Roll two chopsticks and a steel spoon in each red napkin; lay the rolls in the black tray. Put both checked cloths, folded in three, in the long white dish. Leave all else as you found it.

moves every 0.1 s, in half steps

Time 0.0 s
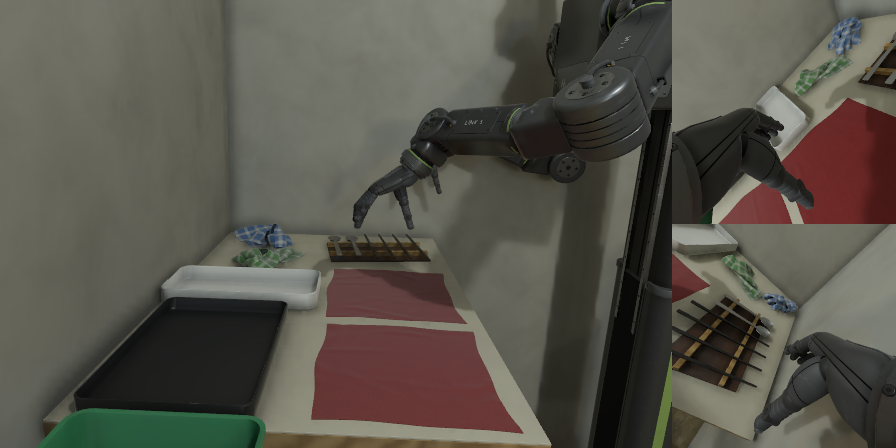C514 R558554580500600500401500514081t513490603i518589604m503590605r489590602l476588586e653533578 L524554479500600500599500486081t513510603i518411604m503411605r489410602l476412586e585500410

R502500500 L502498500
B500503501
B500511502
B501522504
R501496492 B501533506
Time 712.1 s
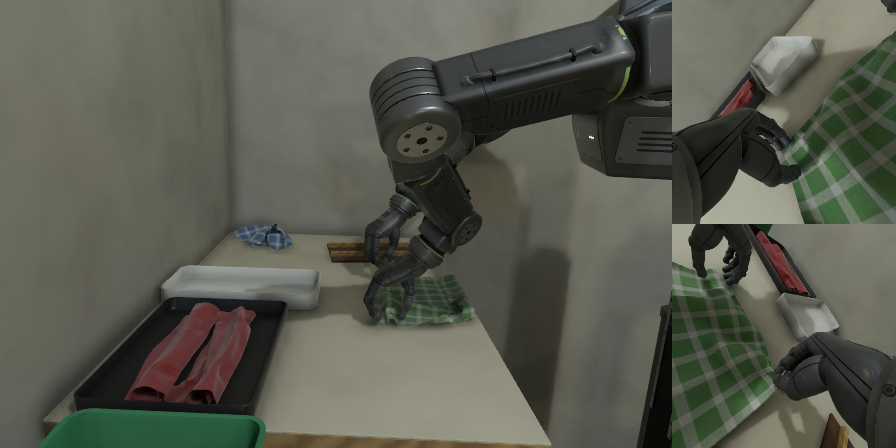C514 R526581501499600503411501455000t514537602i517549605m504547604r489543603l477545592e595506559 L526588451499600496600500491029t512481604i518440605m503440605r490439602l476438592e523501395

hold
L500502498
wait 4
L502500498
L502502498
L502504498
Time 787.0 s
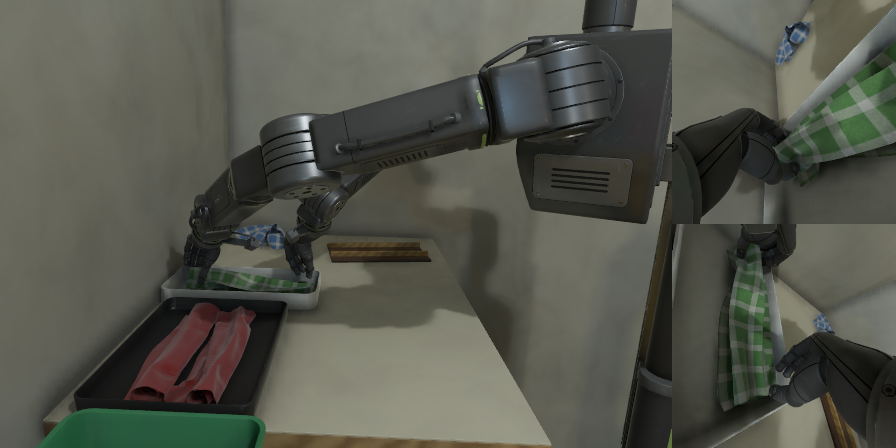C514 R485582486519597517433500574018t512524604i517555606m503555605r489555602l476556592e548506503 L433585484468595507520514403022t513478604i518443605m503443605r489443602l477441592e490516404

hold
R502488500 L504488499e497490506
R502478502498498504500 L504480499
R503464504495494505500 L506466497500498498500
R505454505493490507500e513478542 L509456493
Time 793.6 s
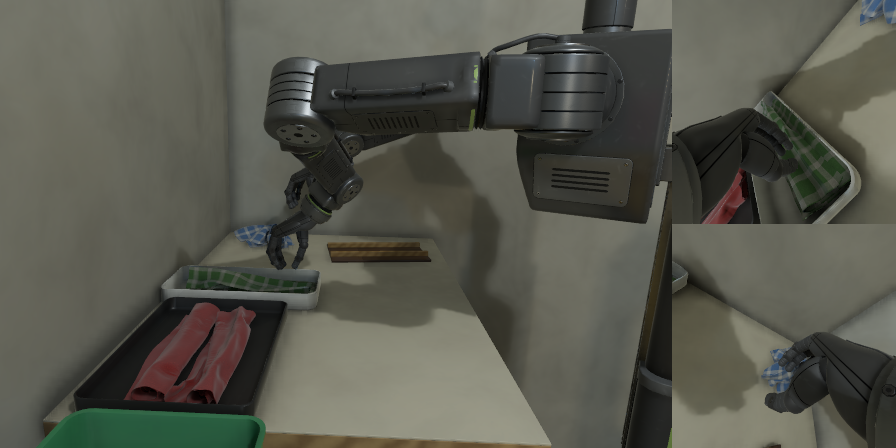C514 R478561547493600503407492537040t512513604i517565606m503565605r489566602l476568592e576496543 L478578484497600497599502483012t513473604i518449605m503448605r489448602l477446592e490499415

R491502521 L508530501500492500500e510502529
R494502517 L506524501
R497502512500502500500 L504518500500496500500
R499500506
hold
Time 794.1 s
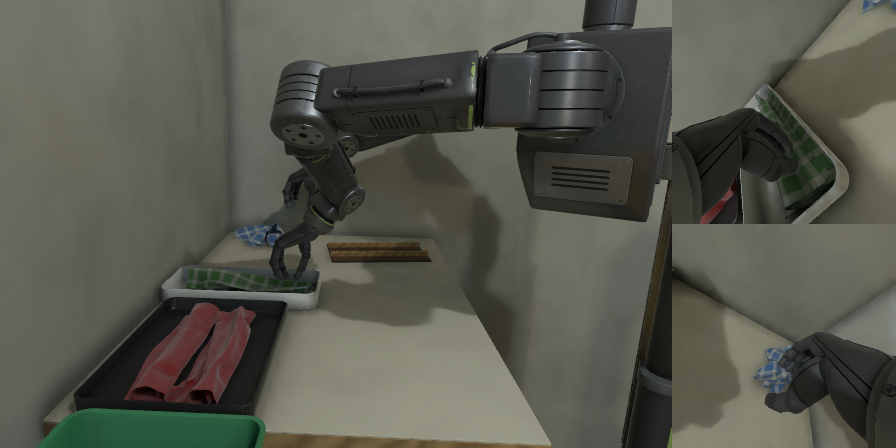C514 R477561551492600503408492538040t512513604i517565606m503565605r489566602l476568592e574497542 L479583485497600497599502487012t513473604i518449605m503448605r489448602l477446592e492500419

L502500498
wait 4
R500498496 L500500496
R501498494
hold
L500498498
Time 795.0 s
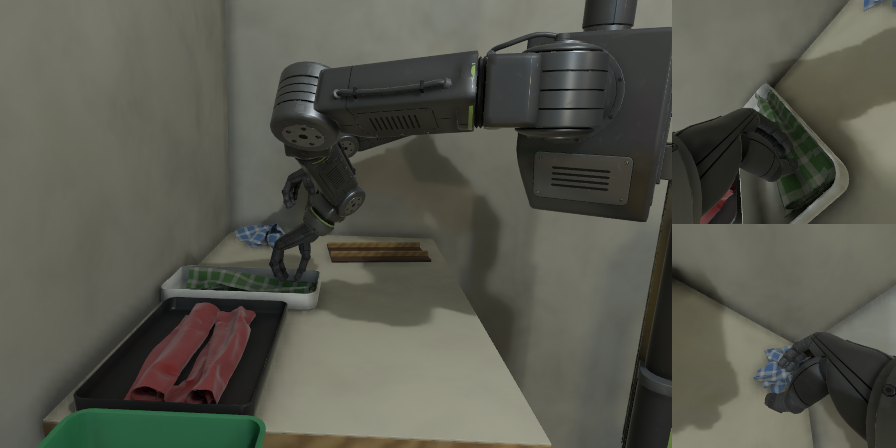C514 R476561550492600503408492539040t512513604i517565606m503565605r489566602l476568592e574497542 L479584484497600497599502488012t513473604i518449605m503448605r489448602l477446592e491500419

L500498498
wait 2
L500506498
L500514498
L502520498502500502500
L502520498
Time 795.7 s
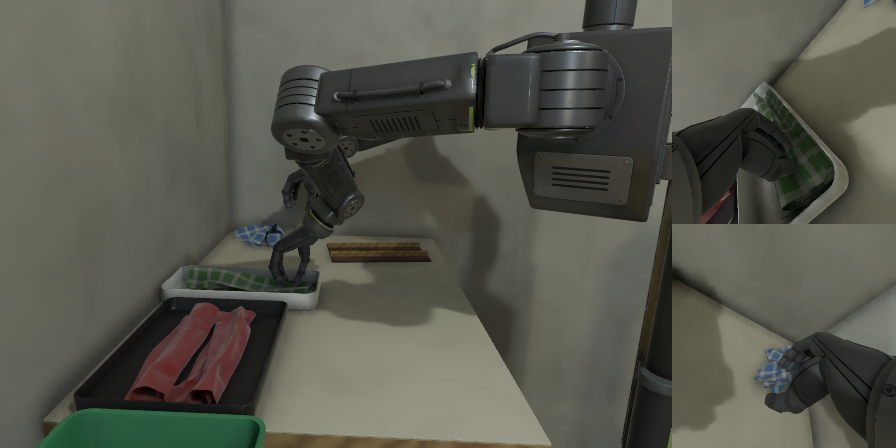C514 R476561550492600503408492539040t512513604i517565606m503565605r489566602l476568592e574497542 L478586484497600497599503488012t513473604i518449605m503448605r489448602l477446592e492502419

Lt500497500i500501500r500505500l500505500
Lt501493498i500503499m500502499
Lt501488496i500506498m500503499r500505500l500505500
Lt501491497
Lt500497499i500502500
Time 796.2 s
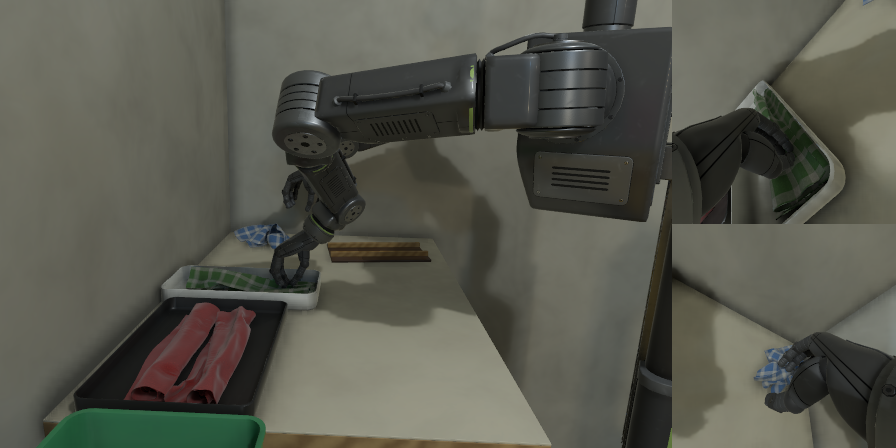C514 R476561550492600503408492539040t512513604i517565606m503565605r489566602l476568592e574497542 L478588484496600497599503488000t514464601i518453603m503451604r489453602l477451592e492503419

Lt500501501r500501500
Lt500503502i500499501m500500501l500501500
Lt500504502r500501500
Lr500502500l500502500
L500500498
L500502498t499502500m500501500r500502500l500502500
hold
L502502498i500499500
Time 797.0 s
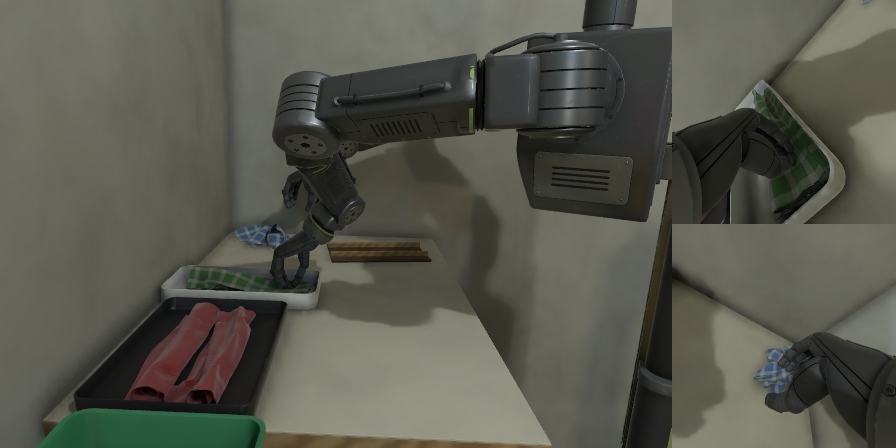C514 R476561550492600503408492539040t512513604i517565606m503565605r489566602l476568592e574497542 L478588484496600497599503488004t513468603i518452605m503452605r489456602l477454592e492503419

L502502498t500501501
L502504498t500501501
Lm500499500
L500502498
L500502498
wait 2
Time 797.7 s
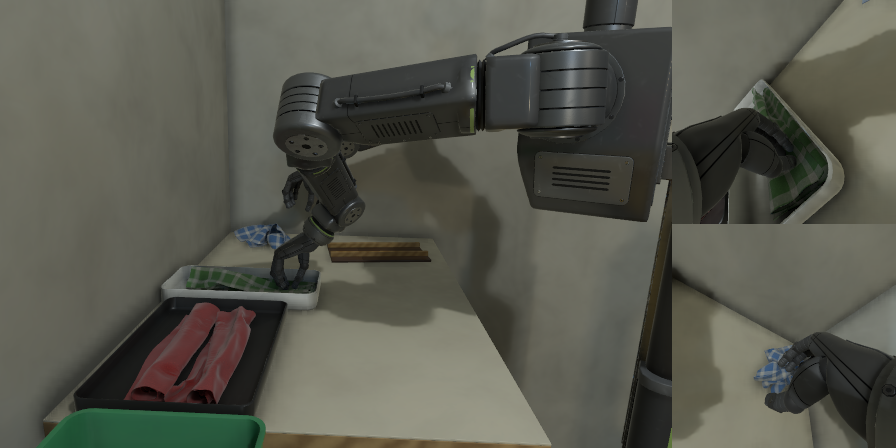C514 R477561550492600503408492539040t512513604i517565606m503565605r489566602l476568592e574497542 L478588484496600497599503488005t513469604i518452604m503451605r489456602l477455592e492504420

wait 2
L502502498500500502500t500501500
L500502498t500503501i500498501m500499501r500497500l500497500
L496502498t500504501i500497501m500497501r500493500l500494500
L494502497t500509501i500492501m500493501r500488500l500491500
L494502497t500505500i500496500m500497500r500493500l500495500
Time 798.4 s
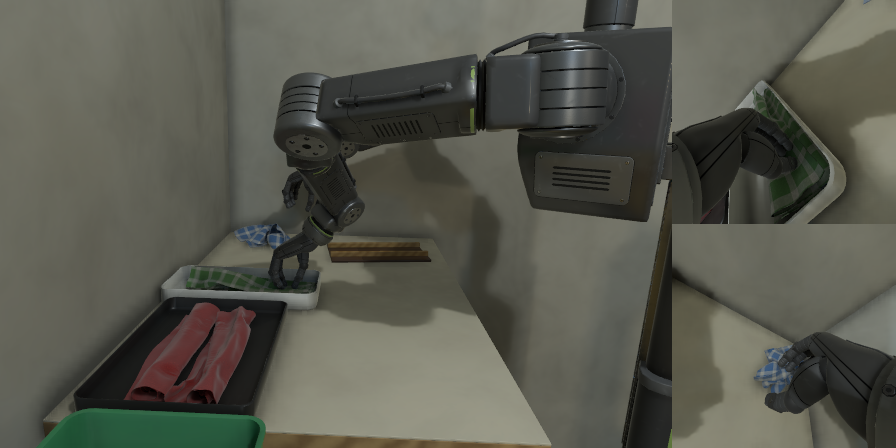C514 R477561550492600503408492539040t512513604i517565606m503565605r489566602l476568592e574497542 L478588484496600497599504488012t513472604i518448605m503447606r489448602l477448592e492504420

L494502499t500510500i500491500m500493500r500491500l500493500
L494502499t500506500i500496500m500499499r500498500l500496500
L494502499t500512500i500490500m500493500r500494500l501492500
L494502497t500509500i500494500m500497500r500498500l500496500
L494502497t501515500i500489500m500492500r500492500l500491500
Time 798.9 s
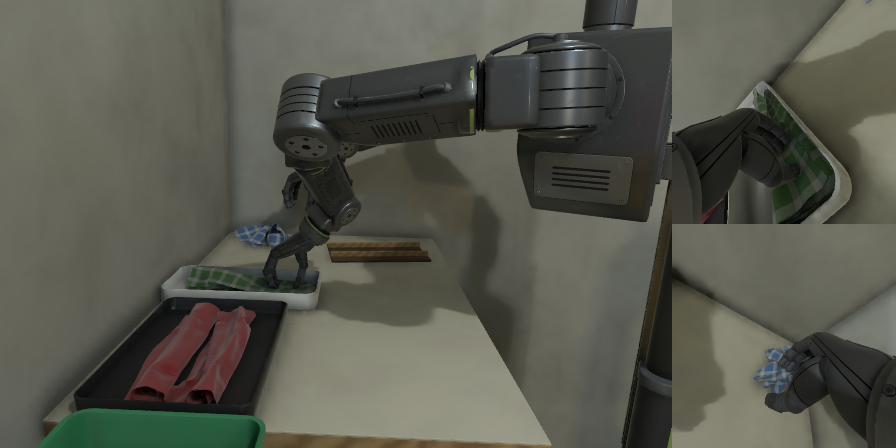C514 R476561550492600503408492539040t512513604i517565606m503565605r489566602l476568592e574497542 L476589485496600497599504487028t512481604i518438605m503441605r489441602l477440592e492504419

L494502497t501511500i500494500m500496500r500496500l500496500
L494502499t501514500i500491500m500493500r500493500l500493499
L494502499t500511500i500498500
L496500500t500512500i500498500m500494500r500494500l500494500
L496502500t500511500i500499500m500494500r500495500l500495500
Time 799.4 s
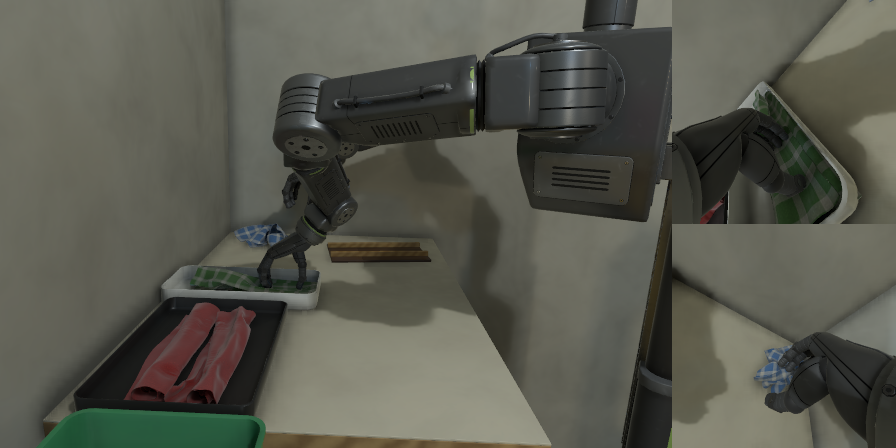C514 R476561550492600503408492539040t512513604i517565606m503565605r489566602l476568592e574497542 L474588485496600497599504488051t513495604i518431605m503433605r489432602l476430592e492504419

L494502499t500509500i500497500m500495500r500495500l501498500
L494502499t500508500i500495500m500494500r500494500l501497500
L494500497t501505500m500496500
L494500497t501505500i500495500m500495500r500495500l500496500
L494502497
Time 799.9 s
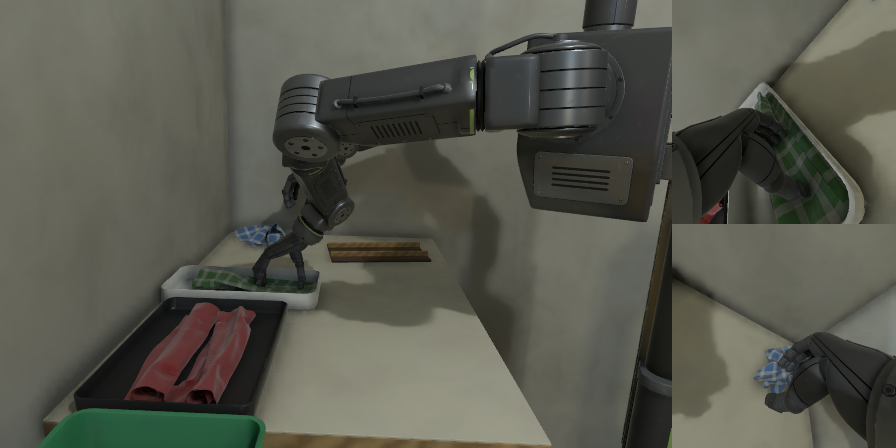C514 R476561550492600503408492539040t512513604i517565606m503565605r489566602l476568592e574497542 L473588485496600497599504488066t513503604i518425605m503425605r489425602l477425592e492504419

L494502499t500504500i500495500m500495500r500495500l500495498
L496500500t500502500l500495498
L496500500t500503500i500495500m500495500r500496500l500494498
L494502499t500502500i500496500r500497500
L494502499t500503500i500495500m500496500r500496500l499495498
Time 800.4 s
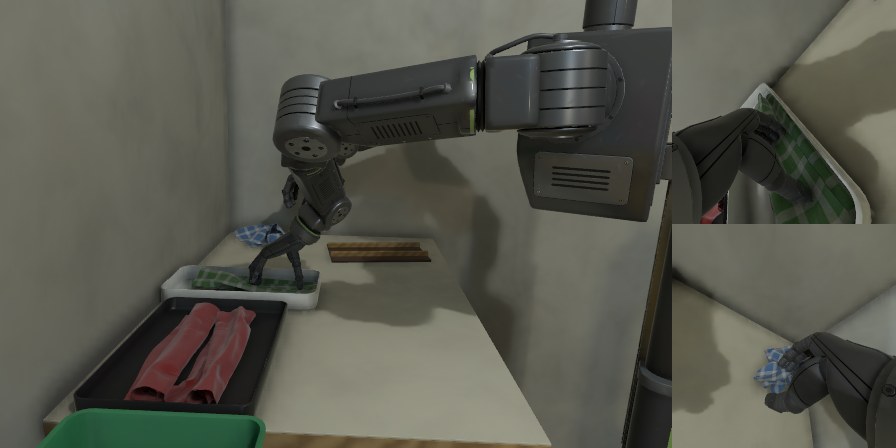C514 R476561550492600503408492539040t512513604i517565606m503565605r489566602l476568592e574497542 L471588485496600497599504488076t513508604i518419605m503419605r489419603l477419589e492504419

L494500497i500495500m500497500r500496500
L494500497t500502499i500494499m500496500r500496500l500497498
L494502497t500502499i499494499m500496500r500496500l500497499
L492502499t500502499i499494498m500495500r501496500l500497498
L494500499t500503499i499495498m500495500r501496500l500496498
